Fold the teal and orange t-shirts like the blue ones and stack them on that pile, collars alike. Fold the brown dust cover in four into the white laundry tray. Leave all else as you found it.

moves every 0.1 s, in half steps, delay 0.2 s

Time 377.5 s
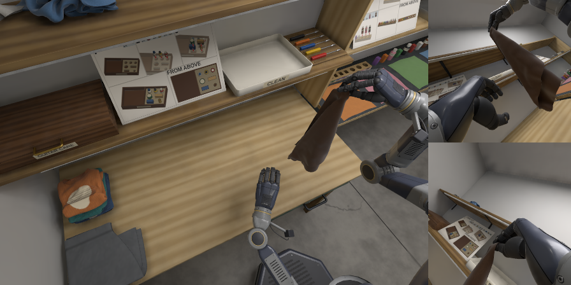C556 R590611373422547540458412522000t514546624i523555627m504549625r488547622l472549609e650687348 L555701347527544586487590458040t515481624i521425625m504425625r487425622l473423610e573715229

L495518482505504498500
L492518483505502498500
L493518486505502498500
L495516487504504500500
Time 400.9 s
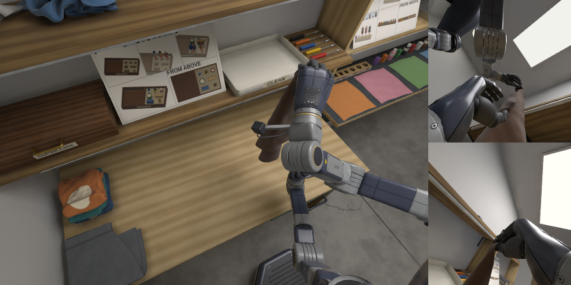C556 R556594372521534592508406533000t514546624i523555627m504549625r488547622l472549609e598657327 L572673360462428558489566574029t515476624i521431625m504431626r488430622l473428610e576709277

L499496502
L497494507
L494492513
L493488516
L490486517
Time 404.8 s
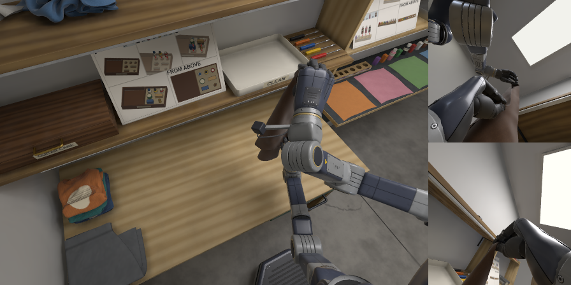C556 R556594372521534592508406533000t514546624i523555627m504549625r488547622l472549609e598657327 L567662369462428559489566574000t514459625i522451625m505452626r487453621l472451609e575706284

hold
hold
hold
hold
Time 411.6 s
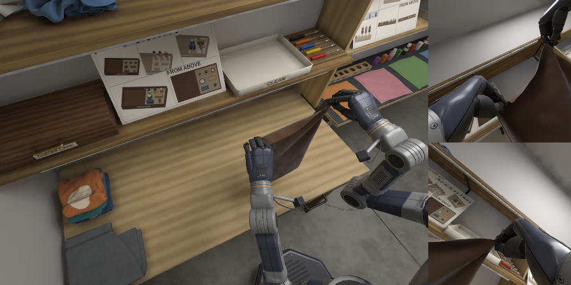C556 R590629377462556573474417550000t514546624i523555627m504550625r488547622l472549609e630697330 L535648353501540591501591460000t512455623i522452625m503449627r487453621l472451609e548715254

R501512494 L499482487496510505500
R501512494500498500500 L498486490495512502500
R501512494 L495490491493514501500
R502512496498498499500 L494492495492514503500
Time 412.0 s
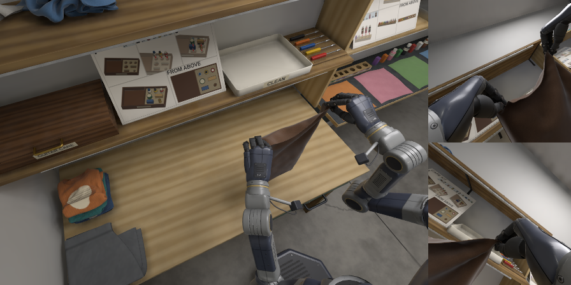C556 R590631377461556573473417550000t514546624i523555627m504550625r488547622l472549609e632700328 L535644351506543590496590458000t512455623i522452625m503449627r487453621l472451609e542713257

R502512496 L493494497493514501500
R502510496 L491494496493514501500
R502510496500498500500 L491492496493516501500
R502512496 L490492498496518500500e463478505
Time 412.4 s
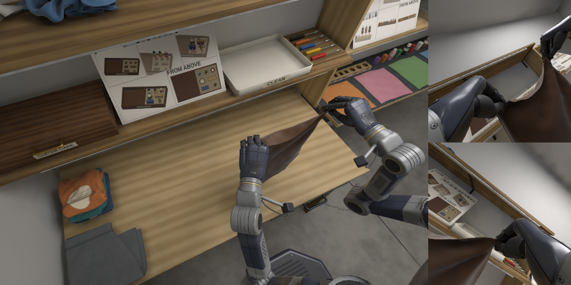C556 R590635376460557572472418550000t514546624i523555627m504550625r488547622l472549609e634702326 L533643350516548586490588453000t512455623i522452625m503449628r487453621l472451609e534709260

R502512496 L489490495496520500500
R502510496 L490488493496518500500
R502508496 L492486494496518500500
R502508496 L494488493498516499500
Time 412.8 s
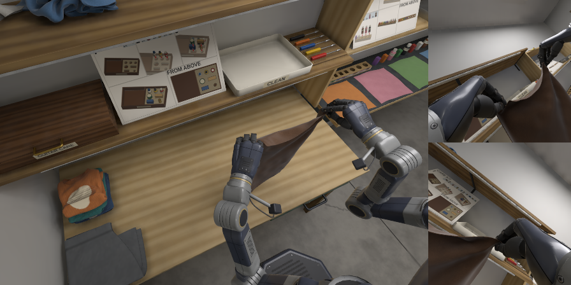C556 R589637376459557571472418550000t514546624i523555627m504550625r488547622l472549609e636704323 L531641349527552581483585451000t512455623i521453625m503449628r487453621l472451609e526705261

R502506496 L497488492500512500500
R503502497500498500500 L498492495
hold
L503498497
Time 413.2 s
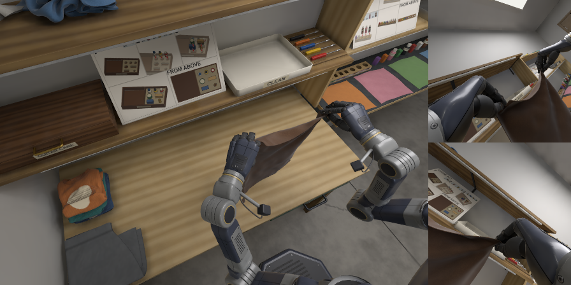C556 R589639375459557571472418550000t514546624i523555627m504550625r488547622l472549609e637706322 L529639348535553577478585452000t512455623i521453625m502449628r487453621l472451609e521701263

hold
hold
L503498499500502500500
hold
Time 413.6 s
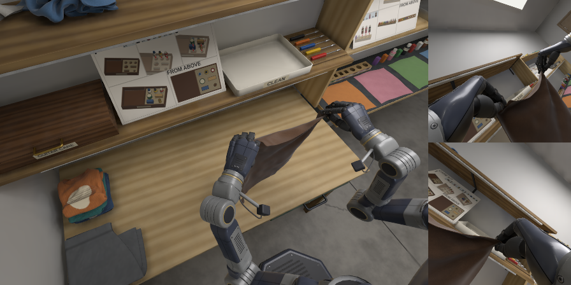C556 R589639375459557571471418550000t514546624i523555627m504550625r488547622l472549609e637706322 L529639347535553577478585452000t512455623i521453625m503449628r487453621l472451609e521700263

hold
hold
hold
hold
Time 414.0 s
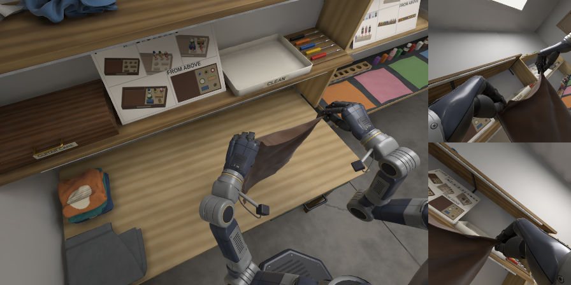C556 R589639375459557571471418550000t514546624i523555627m504550625r488547622l472549609e637706322 L529639347536553577477585452000t512455623i521453625m502449628r487453621l472451609e521700263

hold
hold
R504506495 L502506495499500502500
R508514493 L503514493497498501500
R511520490500502500500 L503522488497498501500
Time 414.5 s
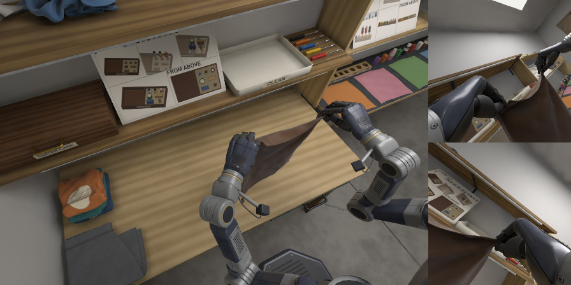C556 R589639375459557571471418550000t514546624i523555627m504550625r488547622l472549609e637706322 L529639347536553577477585452000t512455623i521453625m502449628r487453621l472451609e521700263

R514526489498502499500 L504526486497498503500
R513532486498502499500 L505532485494498504500
R512538488 L505536485494498504500
R512540488498502499500 L505540485495498502500
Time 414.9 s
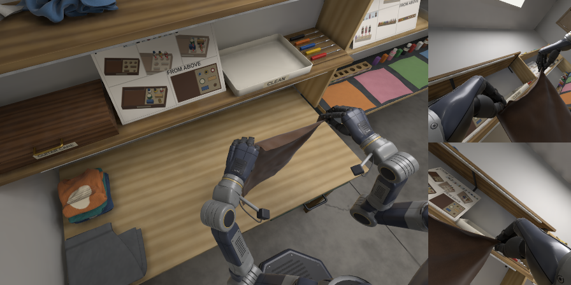C556 R591643374460558571471418550000t514546624i523555627m504550625r488547622l472549609e641709317 L529643345534555576477583450000t512455623i521453625m502449628r487453621l472451609e523703261

R513540486 L506540483495498502500
R511540485497502501500 L506540483
R510540487 L505540485497500501500
R508536493498502499500 L504536491
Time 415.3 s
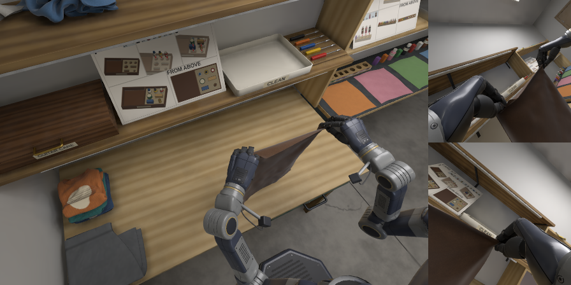C556 R593652371461559571472419552000t514546624i523555627m504550625r488547622l472549609e648715307 L530652342532559574476581446000t512455623i521453625m502448628r487453621l472451609e529707257

R502534501496504498500 L501532498497502501500
R495530515496504498500 L494528513497500503500
R488526527496504498500 L488526526497500503500
R486522535496506498500 L486522535495500502500
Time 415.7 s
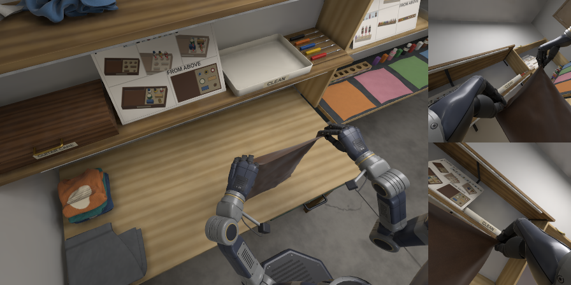C556 R595660370463560571472420553000t514546624i523555627m504550625r488547622l472549609e655717297 L530660340532560574476580445000t512455623i521453625m502448628r487453621l472451609e535711254

R484520539498506499500 L483520538
R485518537498504499500 L483518536497500501500
R487516534496502498500 L486516535497500503500
R487514534496500498500 L487514534
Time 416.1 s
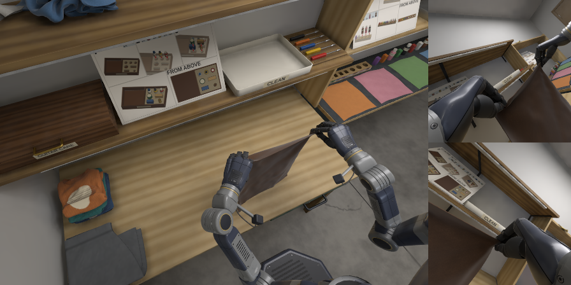C556 R591666377467563570474422557000t514546624i523555627m504550625r488547622l472549609e654717299 L527666348531563571475578442000t512455623i521453625m502448628r487453621l472451609e534710256

R487514534 L487514534497498503500e482488510
R487514534498500499500 L485516533
R487516534496500498500 L484516535497500501500
R488518532496500498500 L487516534497500501500
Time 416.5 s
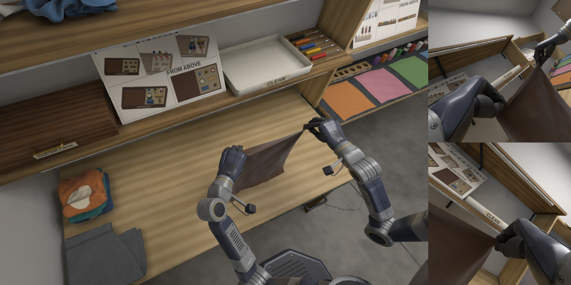C556 R587670385468565569473424559000t514547624i523555627m504550625r488547622l472549609e652716303 L523670356530565570474576440000t511455623i521453625m502448628r487453621l472451609e530708259

R489520530496500498500 L489518530497498503500
R489522530 L488522527497498503500
R489524528497500501500 L488524527497498503500
R490526526496500500500 L488524526497496501500
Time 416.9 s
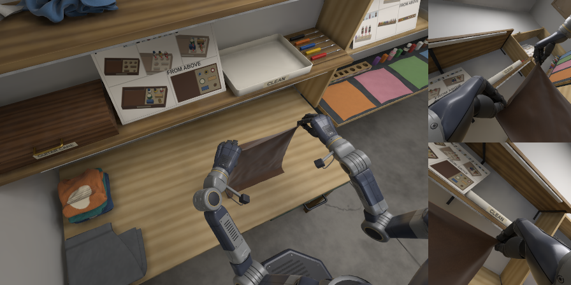C556 R584674393469567567472426561000t514547624i523555627m504550625r488547622l472549609e649715306 L519675363529567568473574438000t511455623i521453625m502448628r487453621l472451609e528705262

R490528526 L490526526497496501500
R490528526498500499500 L490530526497498501500
R491530525498500499500 L491530525497498503500
R492532523496500498500 L492530523
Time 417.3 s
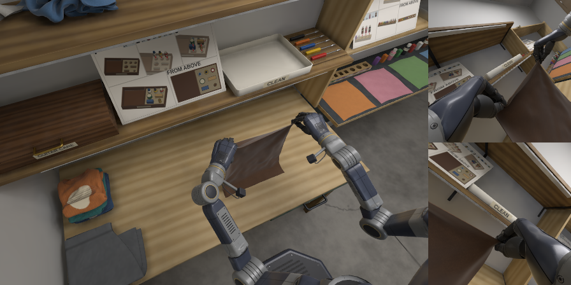C556 R581681399470569566472428563000t514547624i523555627m504550625r488547622l472549609e649714308 L517681370528569567474572436000t511454623i521453625m502448628r487453621l472451609e527704264

R492532523 L490530522497496501500
R492530523498500499500 L490530522497496501500
R493532521496500498500 L493532521497498503500
R494532519496500498500 L492532518497498503500
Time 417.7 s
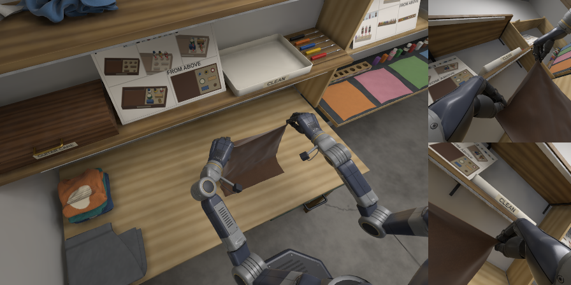C556 R578688405470571564471429564000t514547624i523555627m504550625r488547622l472549609e648714309 L514688376526571566474571434000t511454623i521453625m502448628r487453621l472451609e527703267

R494532519496500498500 L492532518497498503500
R494530517 L494530517497498503500
R495528515498500499500 L495528515
R498522510 L496522509497498501500
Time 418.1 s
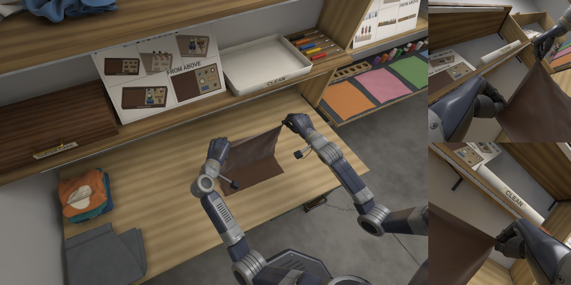C556 R576694409471573562470431566000t514547624i523555627m504550625r488547622l472549609e647713311 L512695380525573564474569432000t512454623i521453625m502448628r487453621l472451609e527702269

R499514506497500501500 L498514505
R501508503 L499506502
L501500498
hold
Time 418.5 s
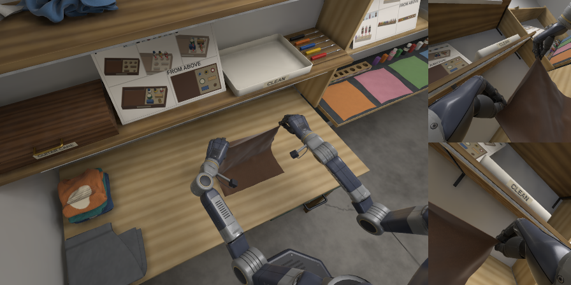C556 R575701413472574561469433567000t514547624i523555627m504550625r488547622l472549609e647713311 L510701383523574563474567430000t512454623i521453625m502448628r487453621l472451609e527702271

hold
hold
hold
hold
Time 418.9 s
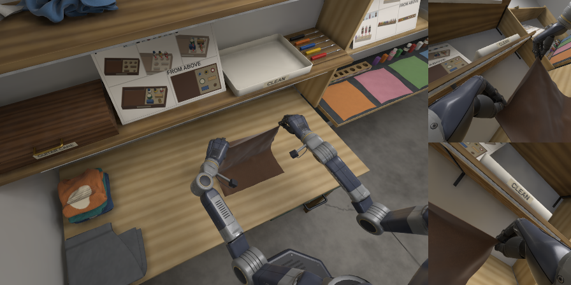C556 R575701413472574561470433568000t514547624i523555627m504550625r488547622l472549609e646713311 L510701383523574563474567430000t512454623i521453625m502448628r487453621l472451609e527702271

R498502499 L497502501
R494506504498498499500 L493504506499500502500
R490510508 L490508508497498501500
R486512511498500499500 L484510510497498501500
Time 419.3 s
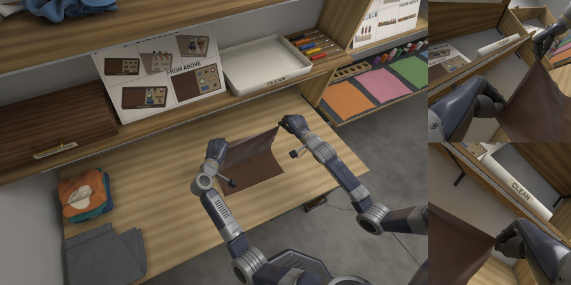C556 R574701413472574561470433568000t514547624i523555627m504550625r488547622l472549609e646713311 L510702383523574563474567430000t512454623i521453625m502448628r487453621l472451609e527701271

R483516512496500498500 L481514513497498503500
R483518514496500498500 L482516516497496503500
R483520512496500498500 L482518516497496501500
R485520513 L483518514497496501500
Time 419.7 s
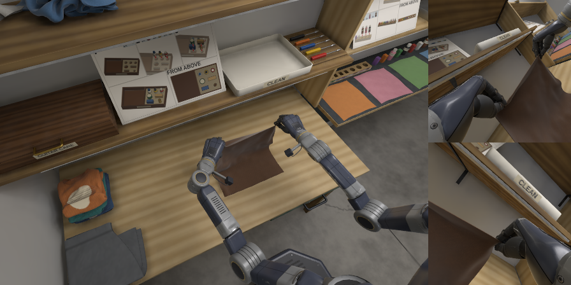C556 R570705416473576559468435569000t514547624i523555627m504550625r488547622l472549609e644711314 L506705387522576561474565428000t512454623i521453625m502448628r487453621l472451609e525699274

R485520513496500498500 L483518514497496503500
R484520515 L484520515497498503500
R484524515496500498500 L484522517497498503500
R486526516495500498500 L483524519495496502500
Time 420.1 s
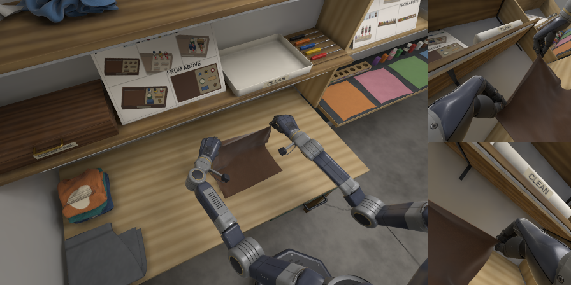C556 R566710419474578557467437571000t514547624i523555627m504550625r488547622l472549609e641710317 L502709390520578560475563426000t512454623i521453625m502448628r487453621l472451609e524696277

R487524514495500498500 L484522517495496502500
R491522509496500498500 L488522512495498502500
R498520499 L492520503497500503500
R505516489 L500516496
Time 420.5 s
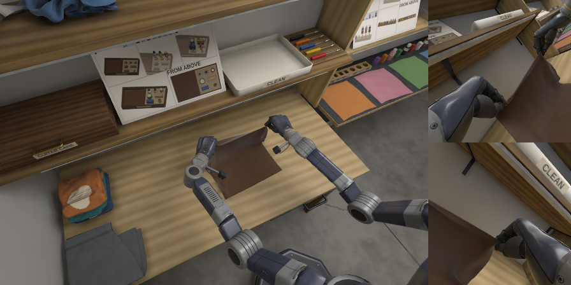C556 R563715422475580554466440573000t514547624i523555627m504550625r488547622l472549609e638707320 L498715394518580558476560424000t512454623i521453625m502448628r487453621l472451609e522692282

R513514477 L506514481499502502500
R517512468498502499500 L511510470499504502500e498514479
R518510464 L514510465500504500500e500520471
R518510464500502500500 L515510463500504500500
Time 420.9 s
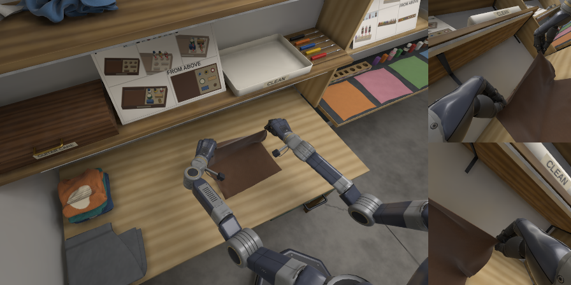C556 R563720419476581554466441573000t514547624i523555627m504550625r488547622l472549609e639708318 L497720393518581556474559423000t512454623i521452625m502448628r487453621l472451609e522691283

R518514466 L517514464
R514516469 L515514467500504500500
R512516473 L514516469498504499500
R513516475 L511516470
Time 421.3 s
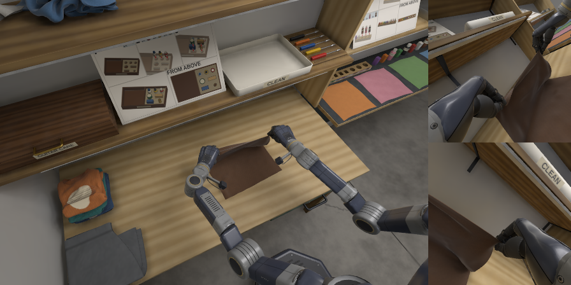C556 R566723412477581554467441574000t514547624i523555627m504550625r488547622l472549609e642712312 L501723386520581555472559424000t512454623i521453625m502448628r487453621l472451609e524696276

R513518475497502501500 L513518471499502502500
R512520474 L512518473499504502500
R512518474 L512518474
R513520475 L512518474500502500500
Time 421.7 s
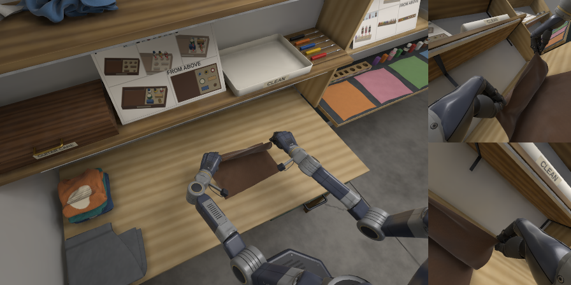C556 R569727407477581553467442575000t514547624i523555627m504550625r488547622l472549609e645714307 L503727380521581554470558424000t511454623i521453625m502448628r487453621l472451609e526701271

R513520475 L512520474498502499500
R511520476498502499500 L512520474497502501500
R511522476 L511520476499504502500
R511522476 L511520476
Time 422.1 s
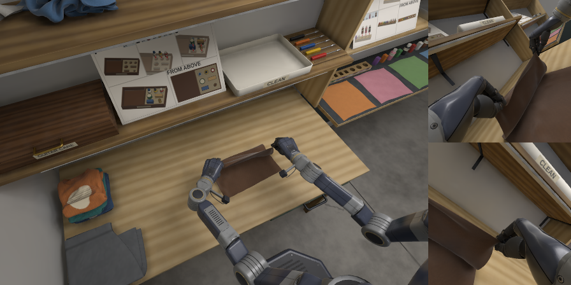C556 R571732401477582553468442575000t514547624i523555627m504550625r488547622l472549609e649715302 L505731374522582553469557424000t511454623i521453625m502448628r487453621l472451609e528704268

R513522477 L511522476500502500500
R513522477 L511522476
R511522476500502500500 L510522478500502500500
R510522478 L510522478
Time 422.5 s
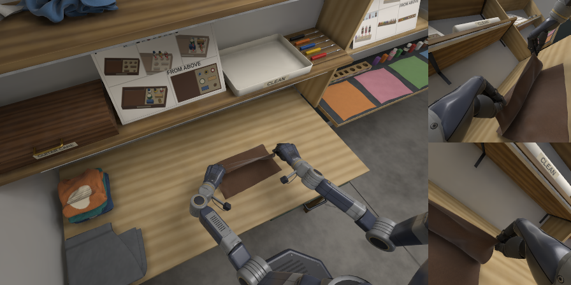C556 R573737397478582553468443575000t514547624i523555627m504550625r488547622l472549609e652716298 L507737369523582553467557425000t511454623i521453625m502448628r487453621l472451609e531706264

R510524478 L508524477500502500500
R510524478 L508524477
R509522480 L509522480499502502500
R507520484 L508518482
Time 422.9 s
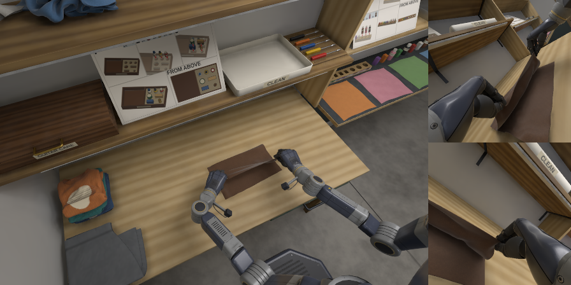C556 R575742392478582553469443576000t514547624i523555627m504550625r488547622l472549609e655717295 L509742365524582552466557425000t511454623i521453625m502448628r487453621l472451609e534708262

R508516488500502500500 L508514486500502500500
R506510492 L504510491
R505506494 L502504495
R503502497
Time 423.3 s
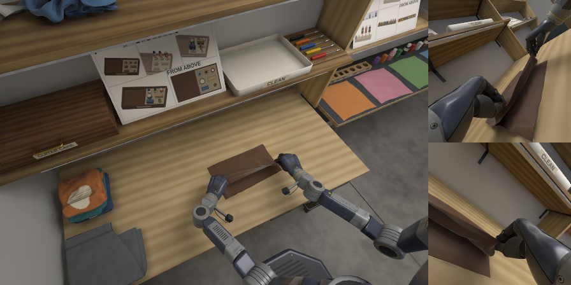C556 R576746389479582553469443576000t514547624i523555627m504550625r488547622l472549609e657717292 L511746361524582552465557426000t511454623i521453625m502448628r487453621l472451609e536710260

hold
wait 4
R500498500
hold
hold
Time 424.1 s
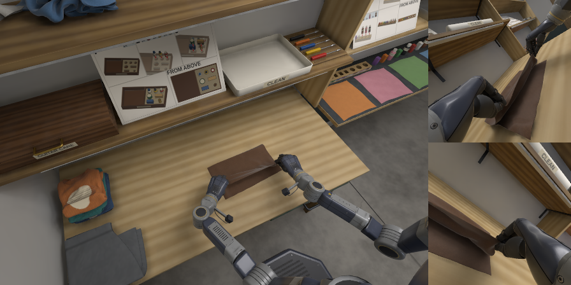C556 R576747389479582553469443576000t514547624i523555627m504550625r488547622l472549609e657717292 L511747361524582552465557426000t511454623i521453625m502448628r487453621l472451609e536710260

R503500499
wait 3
R504500495 L502500496
R503504493 L504502491
R504508491 L507504485
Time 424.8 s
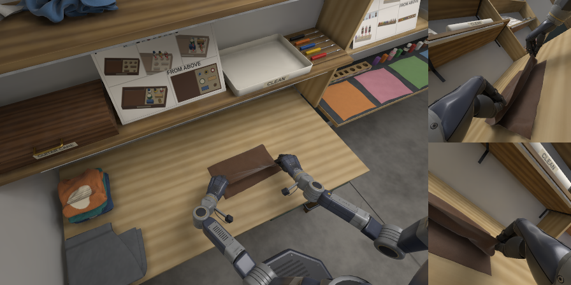C556 R576747389479582553469443576000t514547624i523555627m504550625r488547622l472549609e657717292 L511747361524582552465557426000t511454623i521453625m502448628r487453621l472451609e536710260

R505510489 L507508484
R504512486 L508512482
R504514486 L509512480
R503514488 L509514480
